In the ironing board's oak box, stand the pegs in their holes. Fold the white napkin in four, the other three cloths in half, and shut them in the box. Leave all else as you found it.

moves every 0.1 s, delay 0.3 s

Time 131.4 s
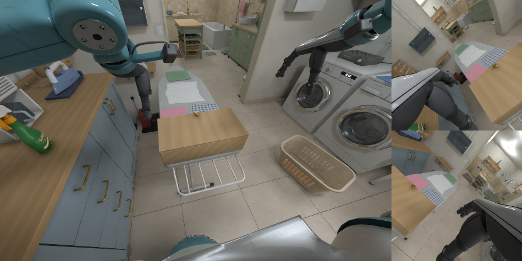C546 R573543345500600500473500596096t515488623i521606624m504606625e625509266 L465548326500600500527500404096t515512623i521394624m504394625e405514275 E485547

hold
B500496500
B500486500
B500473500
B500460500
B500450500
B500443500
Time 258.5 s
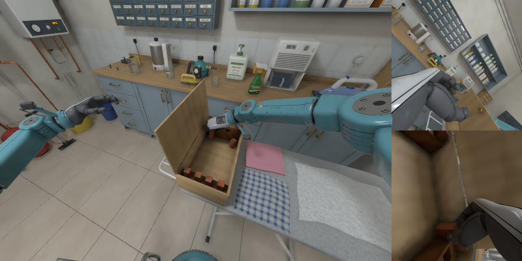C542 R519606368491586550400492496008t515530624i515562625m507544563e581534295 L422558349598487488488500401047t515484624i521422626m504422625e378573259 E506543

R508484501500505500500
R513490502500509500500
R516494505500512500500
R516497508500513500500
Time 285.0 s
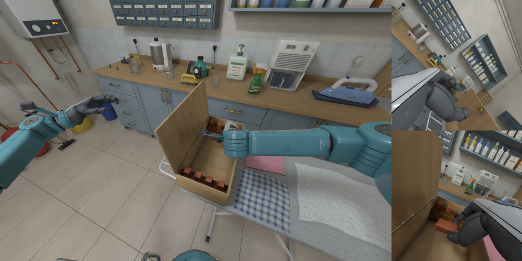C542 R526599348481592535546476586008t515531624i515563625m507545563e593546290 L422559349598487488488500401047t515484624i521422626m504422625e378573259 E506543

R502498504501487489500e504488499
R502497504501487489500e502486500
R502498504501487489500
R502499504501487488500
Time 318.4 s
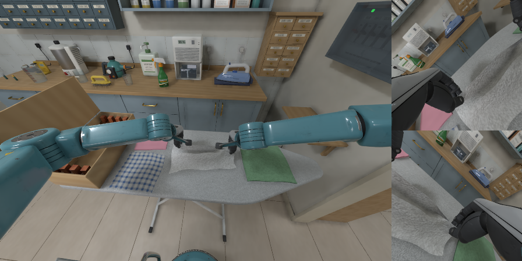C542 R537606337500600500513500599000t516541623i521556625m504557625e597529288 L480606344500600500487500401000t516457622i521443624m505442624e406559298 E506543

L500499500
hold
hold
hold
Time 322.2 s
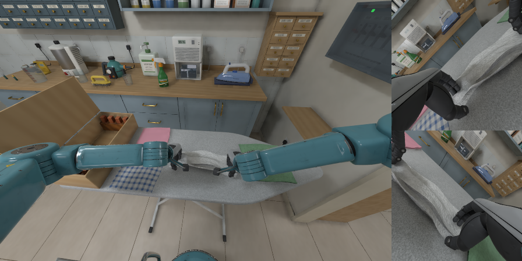C542 R535620322500600500513500599038t515520624i521573625m504573625e597539288 L478620330500600500487500401038t515479624i521426625m504427625e402566293 E506543

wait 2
R500497500 L500498500
R500493500 L500494500e499494502
R500488501 L500488501e499491503
R500484502 L500484502e499491503
R500483504 L500483504e500491504
R501484507 L501483508
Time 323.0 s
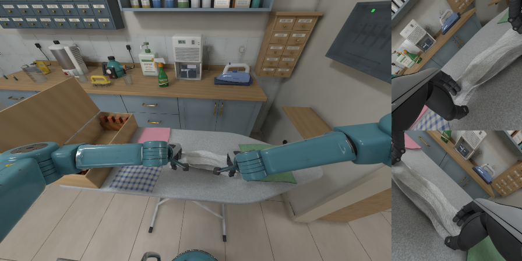C542 R535618322500600500513500599038t515520624i521573625m504573625e597537288 L478618330500600500487500401038t515479624i521427625m504427625e402565293 E506543

R502486512e501488499 L502486511
R502489515e499489500 L502489514
R502493516 L502493516
R502496516 L502496517
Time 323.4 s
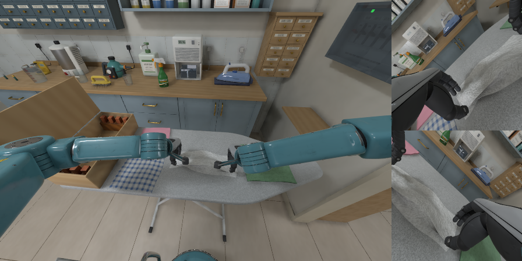C542 R535611325500600500513500599038t515520624i521573625m504573625e598533287 L478611332500600500487500401038t515479624i521427625m504426625e402561295 E506543

R502497513 L502498513
R501498509 L502499508
R501500504501500500500 L501499504
R500500501
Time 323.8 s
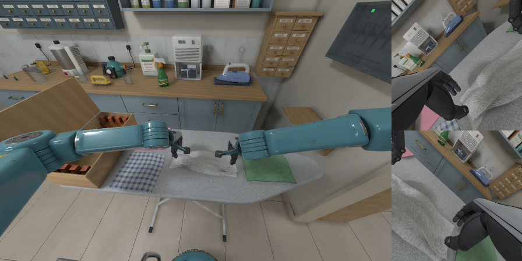C542 R536608331500600500513500599038t515520624i521573625m504573625e598531287 L479608339500600500487500401038t515479624i521427625m504426625e404560297 E506543

hold
R500500500
L500501500
R500502501499500500500 L500502500499500500500
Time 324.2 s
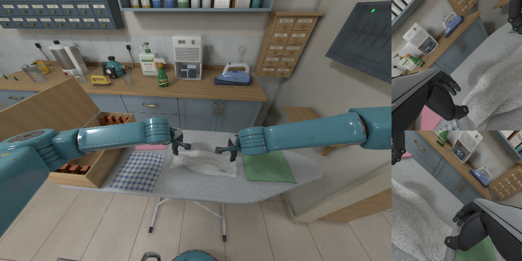C542 R536608333500600500513500599038t515520624i521573625m504573625e598531287 L479608340500600500487500401038t515479624i521427625m504426625e405560297 E506543

R500503501498500501500t500501500 L500503501498500500500
R500506502496499501500i500499500m500499500 L501506501496500500500t500496500i500502500m500502500
R500508503494499501500m500499500 L501508501494499501500t500499500
R500510504493498500500t500505499i500497499m500498499 L501509502493498501500t500495499i500503499m500502499
R500510505493498501500t500502500i500498500m500498500 L501509502493498501500t500500501i500501500m500501500
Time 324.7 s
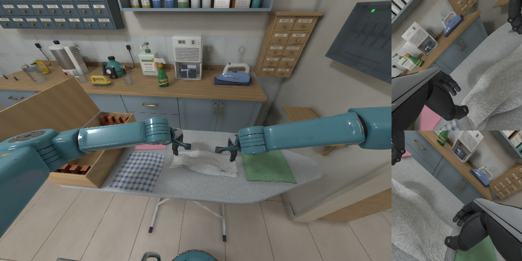C542 R536609333500600498513502599038t515520624i521573625m504573625e598531288 L479609341500600498487498401038t515479624i521427625m504427625e405560297 E506543

R500510504493499501500t500505500i500497500 L501510502493499500500t500497500i500502500m500502500
R500510504493499501500t500500501i500500501e495501503 L501511502494499500500t500501501i500500501
R499510504494498501500t500503500i500498500m500499500 L500511502494499501500t500501500m500501500
R500511504496499501500t500499500i501500500 L500512501495499501500
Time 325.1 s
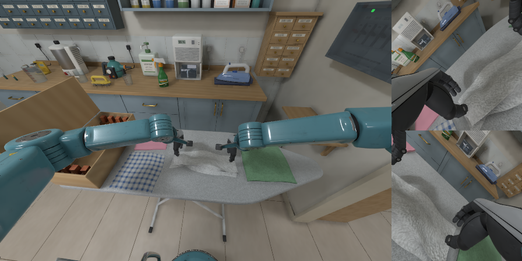C542 R537613335499599488511512599032t515523624i521571625m504571625e596533288 L480613341499599488490488401032t515476624i521429625m504429625e408561298 E506543

R500512502497500500500t500499500i501500500 L500512501
R500512500i500501500 L500512500499500500500
R499510499 L500510500
R500507500 L500507500
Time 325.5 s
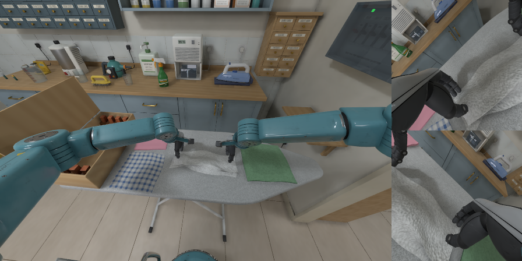C542 R536617336498598481509519598030t516525624i521570625m504570625e595534289 L480617341498598480491480402032t515477624i521429626m504430625e410562299 E506543

hold
hold
R501501501 L500502501
R501502503 L500502503e502497502
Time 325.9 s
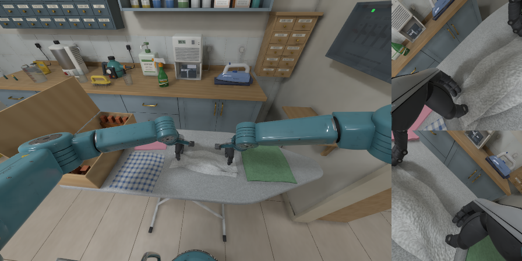C542 R536621336498598480509520597031t515524625i521570625m504570625e593537290 L480621342499598480491480403032t515477624i521431625m504430625e411564298 E506543

R501502506500500500500 L500502506i501498500
R501502509m500501500 L501502508m500499500
R501501511501500500500i500504501 L501502510501500500500i501496500
R501501511502500500500 L501502511502500500500i500495501
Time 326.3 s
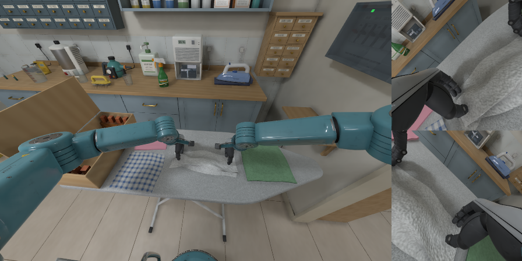C542 R536621337498598480509520598029t515524625i521568625m504569625e593537291 L480621343499598480491480403031t515477624i521432625m504431625e411563299 E506543

R501502511503500500500i500505501m500502501 L500502511503499500500i500494501m500498501
R501502511503500500500i500505501 L500502511503499500500
R500502511503500499500i500506501 L500502511503500500500i500494501m500498501
R500502510504500499500 L500502510503500500500
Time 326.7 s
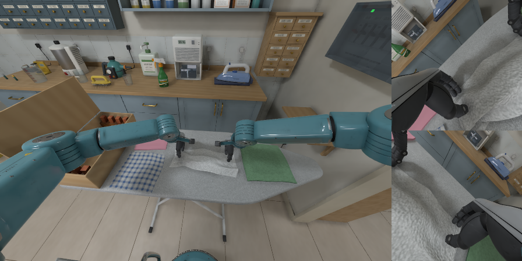C542 R537621341498598482509518598030t515524625i521568625m504570625e592538291 L480621346499598482491481402031t515477624i521432625m504431625e412563300 E506543

R500503508505500499500i501506501e497500501 L500503509505500500500i500494501m500497501
R501503507505500500500 L500503507506500499500
R501503507506500500500 L500503506506500499500
R501503507506500500500 L500504507506500500500i500496501
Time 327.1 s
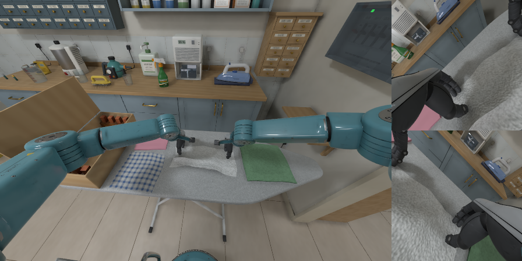C542 R537622345499599487509513599031t515524625i521569625m504570625e591539291 L481621351499599486491486401032t515477624i521430625m504430625e413563300 E506543

R501503507506500499500 L500504507506500500500
R501503507505500499500 L500504507505500500500
R500503505504500499500 L499504505504500500500i500497501
R500503504 L499503504
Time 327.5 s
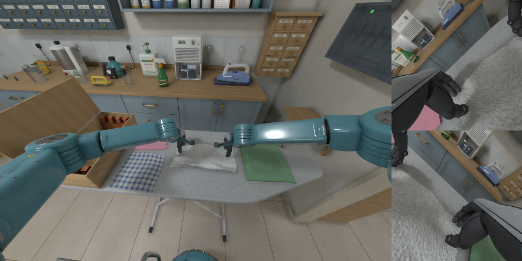C542 R537622348499600496509504600032t515524625i521571626m504570625e591539291 L481622354500600496491496401033t515477624i521429625m504430625e413564299 E506543

R500503502501500500500
Ri500501500
hold
Ri499499500m500499500
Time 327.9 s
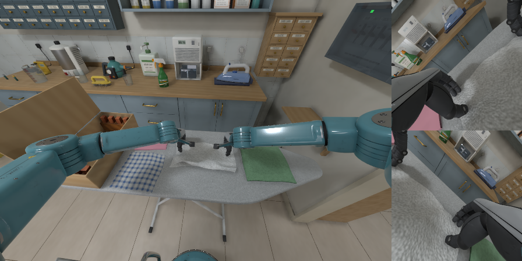C542 R537622350500600501509499600035t515522625i522573626m504571626e591541292 L481622356500600501491501400033t515477624i521429626m504429626e413565299 E506543

Rt500503500i499496500m500497500 Lt500498500i500501500m500502500
Rt501506499i500496499m500498499 Lt500493499i500505499m500503499
Rt501514497i500491498m500496499 Lt501485497i500510498m500505499
Rt502522495i500488497m500494498 Lt501481495i500514497m500507498
Rt502519495i500490497 L500502500500500500500
R500501500t501513496i500492498m500495499 Lt499509502i500496501m500500501
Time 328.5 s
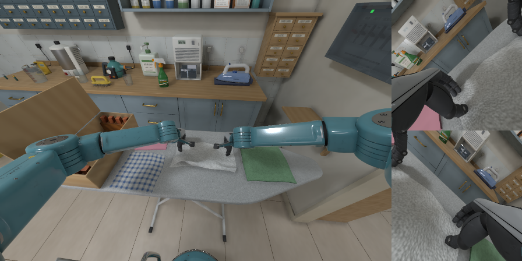C542 R537622350500600501509499600033t515522625i521571626m504569625e591541291 L481622356500600501491501400030t515475624i521430626m504430625e413565299 E506543

Rt499487504i500506503m500502502 Lt499514504i500491502m500498502
Ri500508503 Lm500497502
Rm500504502 Li500494502
Rt499495501i500502501m500501501 Lt500498500i500500501m500500501
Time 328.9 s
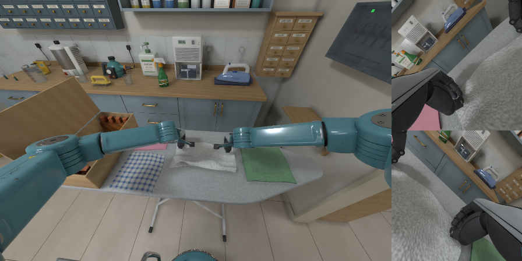C542 R537623350500600501509499600003t517543620i521559622m504563624e591541291 L481623356500600501491501400007t516460621i521442623m504436624e413565298 E506543

Lt501492498i500505499m500502499
Rt499496501 Lt501486496i500508497m500505498
Rm500499500 Lt500502501i500501500m500501500
Rt500500501i500498500m500498500 Lt499505502i500500501m500501501
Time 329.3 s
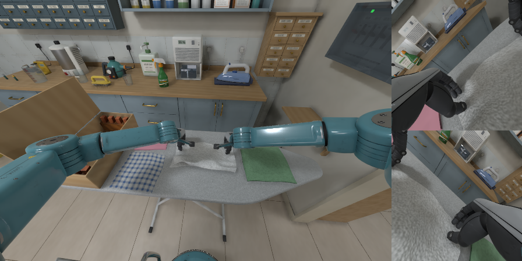C542 R537623350500600501509499600019t516531624i521565625m504565625e591541291 L481622356500600501491501400020t515470624i521435625m504435625e412565299 E506543

Rt500506499i500495499m500497499 Lt500504502i500498501m500499501
Rt501514496i500490497m500495498 Lt501493498i500504499m500502499
Rt501516495i500489497m500494498 Lt501486495i500508497m500505498
Rt501514495i500492497 Lt501486495
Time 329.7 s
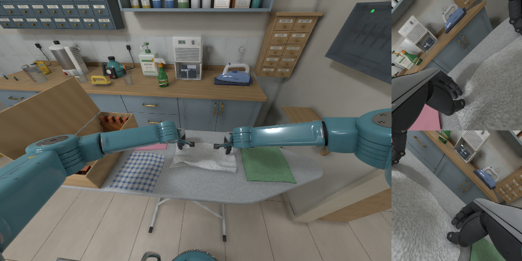C542 R537622350500600501509499600018t515531624i521564626m504564625e591541291 L481622356500600501491501400012t515465623i521439624m504438625e412565299 E506543

Rt501509497i499494498m500496499 Lt501490496i499507498m500504499
Rt501506498 Lt501494498
Rt499489504i500506502m500503502 Lt499511504i500494502m500496502
Rt500490504i501504502m500502502 Lt500505503i500498501m500498502
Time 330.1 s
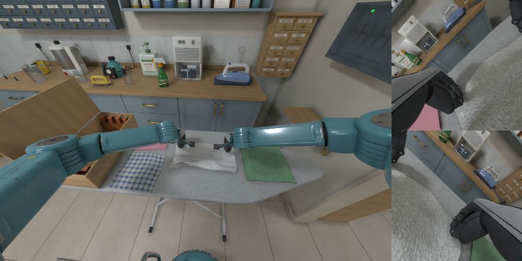C542 R537623350500600501509499600000t516544620i521554623m504558623e591541291 L481623355500600501491501400000t516455620i521445623m504442623e412565298 E506543

Rt500495502i501503501 Lt499509504i501496502
Rt500496501i500502501 Lt500501501m500499501
Rt500501500i499500500 Lt501493498i500503499m500502500
Rt501506498i500497499m500499499 Lt502486495i499508497m500504498
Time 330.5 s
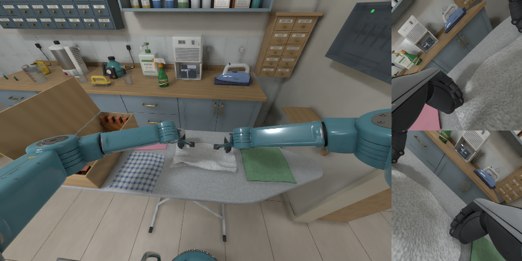C542 R537623350500600501509499600003t515539623i521557624m504558624e591541291 L481623355500600501491501400003t515460623i521443624m504441624e412565299 E506543

Rt501509497i500495498m500498499 Lt501490496i500506498m500503499
Rt501507498i500496499 Lt499509503i500497502m500499502
Rt501509497i500495498m500497499 Lt499509503m500497502
Rt501510496i500493497m500497499 Lt500502501i500498501m500499501
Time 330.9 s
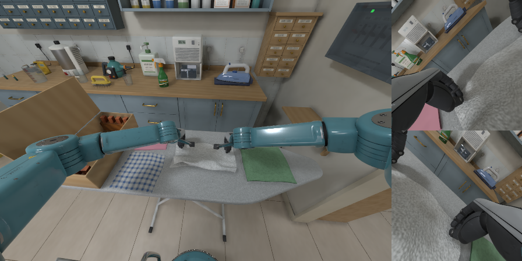C542 R537623350500600501509499600000t516543622i521556624m504557624e591541291 L481623356500600501491501400000t516454621i521445624m504444623e412565299 E506543

Rt499492503i500503502m500503502 Lt501490497i500504498m500502499
Rt500498501i500499500m500501501 Lt502484494i500508497m500504498
Rt500494503i500503502m500501502 Lt502485494i500508497m500504498
Rt500500501i500498501m500497501 Li499508497m500503499
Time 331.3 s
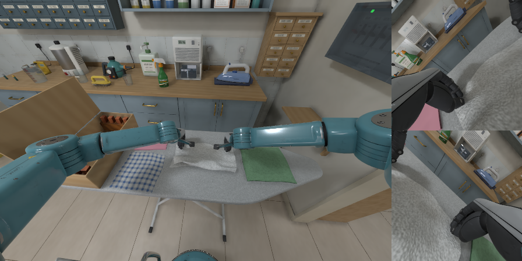C542 R537623350500600501509499600000t515545622i521555624m504555624e591541291 L481622356500600501491501400000t515458623i521445624m504444624e412565299 E506543

Rm500497501 Lt502489495i499508497
Rt500502501i500496500m500495500 Lt500504503i500501501m500501502
Rt500503501i500495500m500495500 Lm500501502
Rt500505500m500495500 Lt500501502i500502501m500502501
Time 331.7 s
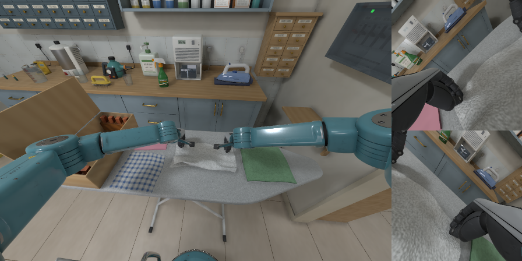C542 R537622350500600501509499600000t515541624i521554625m504554625e591541291 L481623356500600501491501400000t515453622i521445624m504446623e412565299 E506543

Rt500505500i500494499m500495500 L500502500t500497500i500503500m500504500
Rt501508497i499493497m500497498 Lt500496500i500504500m500505500
Rt502517494i498487495m500493497 Li500505500m500505500
Rt503524491i498483493m501492496 Li500506499m500505500
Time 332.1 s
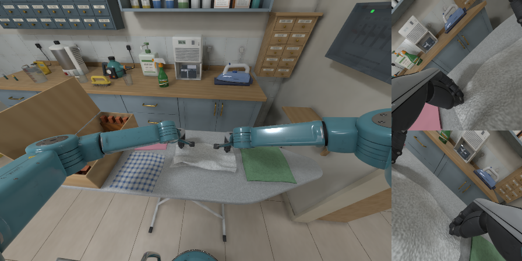C542 R537622350500600501509499600000t515543625i522552626m504549626e591541291 L481622356500600501491501400000t515457624i521446625m504448625e412565299 E506543

Rt503524491 Lt501496499i500504499m500502499
Lt502487496i499510497m501506498
Rm500493496 Lt502479492i498514494m501508496
Ri501483493 Lt503476490i498516493m501509495
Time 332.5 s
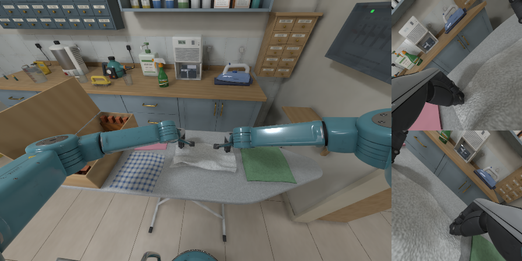C542 R537622350500600501509499600000t514543625i519551626m505547625e591541291 L481622356500600501491501400000t514458625i522448626m504451626e413565299 E506543

Lm500508496
Lt503477491m500508496
hold
hold
hold
